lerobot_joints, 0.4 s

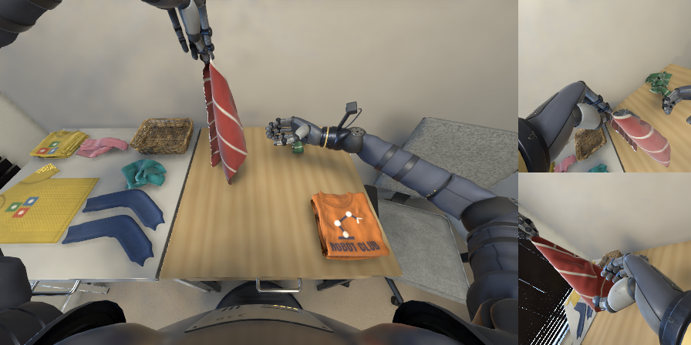R joints 55 49 -65 96 148 -31 5, 533 -43 1060, -35 93 -11, 94 35 -1, 44, tips 15 17 125, 21 77 125, 4 76 125, -13 77 122, -27 79 109. L joints 111 40 -74 104 76 -84 56, 555 111 1263, 16 -11 -98, -97 16 -17, 0, tips 15 -41 125, 22 -50 126, 5 -46 125, -12 -47 122, -28 -49 109. Torso joints 703. Base. Head 0 52. Camera 125 0 1408, 61 0 -79, 0 -100 0
{"right_j1.pos": 55.1, "right_j2.pos": 48.5, "right_j3.pos": -65.4, "right_j4.pos": 96.3, "right_j5.pos": 147.8, "right_j6.pos": -31.0, "right_j7.pos": 4.6, "right_grip.pos": 46, "right_thumb_x.pos": 15.3, "right_thumb_y.pos": 17.4, "right_thumb_z.pos": 124.8, "right_index_x.pos": 20.8, "right_index_y.pos": 76.5, "right_index_z.pos": 125.0, "right_middle_x.pos": 4.0, "right_middle_y.pos": 76.2, "right_middle_z.pos": 125.5, "right_ring_x.pos": -12.7, "right_ring_y.pos": 76.9, "right_ring_z.pos": 121.9, "right_little_x.pos": -27.1, "right_little_y.pos": 78.8, "right_little_z.pos": 109.2, "left_j1.pos": 110.7, "left_j2.pos": 40.2, "left_j3.pos": -73.9, "left_j4.pos": 103.6, "left_j5.pos": 76.3, "left_j6.pos": -84.2, "left_j7.pos": 56.4, "left_grip.pos": 0, "left_thumb_x.pos": 15.2, "left_thumb_y.pos": -41.1, "left_thumb_z.pos": 124.5, "left_index_x.pos": 21.9, "left_index_y.pos": -50.3, "left_index_z.pos": 125.7, "left_middle_x.pos": 5.2, "left_middle_y.pos": -46.0, "left_middle_z.pos": 124.6, "left_ring_x.pos": -12.5, "left_ring_y.pos": -47.3, "left_ring_z.pos": 121.9, "left_little_x.pos": -28.0, "left_little_y.pos": -48.8, "left_little_z.pos": 108.8, "t1.pos": 703.4, "forward.pos": 0.0, "left.pos": 0.0, "turn_left.pos": 0.0, "pan.pos": 0.1, "tilt.pos": 52.1}

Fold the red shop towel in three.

{"right_j1.pos": 55.1, "right_j2.pos": 48.5, "right_j3.pos": -65.4, "right_j4.pos": 96.3, "right_j5.pos": 147.8, "right_j6.pos": -31.0, "right_j7.pos": 4.6, "right_grip.pos": 46, "right_thumb_x.pos": 15.2, "right_thumb_y.pos": 16.8, "right_thumb_z.pos": 124.5, "right_index_x.pos": 21.0, "right_index_y.pos": 77.1, "right_index_z.pos": 125.5, "right_middle_x.pos": 3.9, "right_middle_y.pos": 76.1, "right_middle_z.pos": 125.5, "right_ring_x.pos": -12.8, "right_ring_y.pos": 77.1, "right_ring_z.pos": 121.6, "right_little_x.pos": -27.1, "right_little_y.pos": 78.0, "right_little_z.pos": 109.5, "left_j1.pos": 110.7, "left_j2.pos": 40.2, "left_j3.pos": -73.9, "left_j4.pos": 103.6, "left_j5.pos": 76.3, "left_j6.pos": -84.3, "left_j7.pos": 56.4, "left_grip.pos": 0, "left_thumb_x.pos": 20.4, "left_thumb_y.pos": -78.6, "left_thumb_z.pos": 102.6, "left_index_x.pos": 18.7, "left_index_y.pos": -28.7, "left_index_z.pos": 114.7, "left_middle_x.pos": 4.9, "left_middle_y.pos": -36.8, "left_middle_z.pos": 119.0, "left_ring_x.pos": -12.5, "left_ring_y.pos": -48.0, "left_ring_z.pos": 121.8, "left_little_x.pos": -27.9, "left_little_y.pos": -49.2, "left_little_z.pos": 108.8, "t1.pos": 703.4, "forward.pos": 0.0, "left.pos": 0.0, "turn_left.pos": 0.0, "pan.pos": 0.0, "tilt.pos": 52.0}
